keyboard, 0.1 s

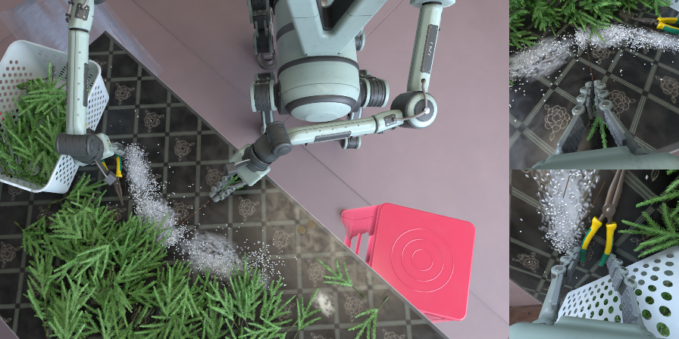R -393 1074 326, -8 98 20, -93 0 -37, 53. L -99 1071 221, -61 70 -37, -64 -17 75, 3. Camera 1095, 0 97 26, 100 0 0

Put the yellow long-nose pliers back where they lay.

R> z11 L> z16
